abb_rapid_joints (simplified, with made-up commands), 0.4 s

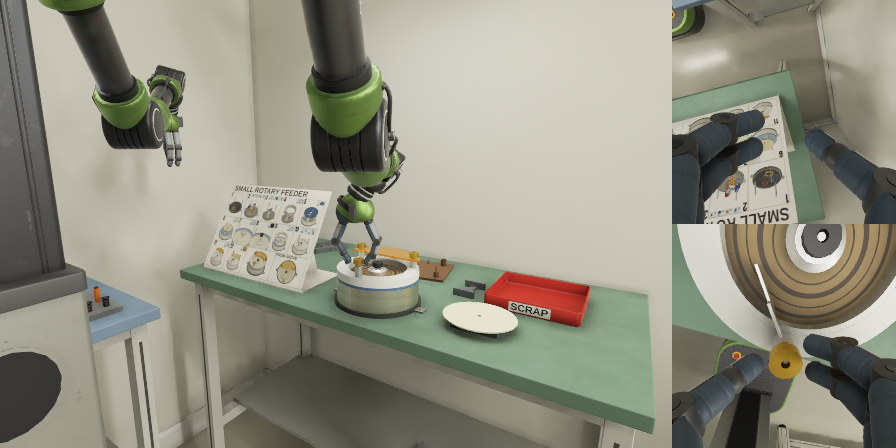R joints -22 31 57 37 -90 88, 585 41 138, 1 -6 -100, 39 -92 6, 30, tips 0 -24 145, 12 23 146, -12 23 147. L joints 43 38 81 -17 -82 -157, 531 685 353, 0 0 -100, 35 94 0, 30, tips 0 24 145, 12 -23 146, -12 -23 146. Torso joints 826. Base. Camera -185 -452 409, 79 57 -20, 58 -81 -1
T_ROB_R: MoveAbsJ [-21.5,30.9,57.2,36.6,-89.6,88.0], v10, fine, tool0;
T_ROB_R: g_MoveTo 29.9;
T_ROB_R: Set_thumb [0.0,-24.2,145.1];
T_ROB_R: Set_index [11.5,22.6,146.1];
T_ROB_R: Set_middle [-11.5,23.1,146.7];
T_ROB_L: MoveAbsJ [43.2,38.0,80.9,-16.6,-82.3,-156.6], v10, fine, tool0;
T_ROB_L: g_MoveTo 29.8;
T_ROB_L: Set_thumb [0.0,24.2,145.4];
T_ROB_L: Set_index [11.5,-22.7,146.4];
T_ROB_L: Set_middle [-11.5,-22.7,146.4];
Set_torso [826.2];
Set_base [0.0,0.0,0.0];

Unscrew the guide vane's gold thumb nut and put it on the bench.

T_ROB_R: MoveAbsJ [-24.3,21.2,72.3,19.8,-61.6,145.9], v200, fine, tool0;
T_ROB_R: g_MoveTo 29.5;
T_ROB_R: Set_index [11.5,22.7,146.0];
T_ROB_L: MoveAbsJ [43.2,38.1,80.8,-16.6,-82.3,-156.6], v10, fine, tool0;
T_ROB_L: Set_thumb [0.0,24.0,145.6];
T_ROB_L: Set_index [11.5,-23.7,146.3];
T_ROB_L: Set_middle [-11.5,-23.7,146.3];
Set_base [-0.1,-0.1,0.0];
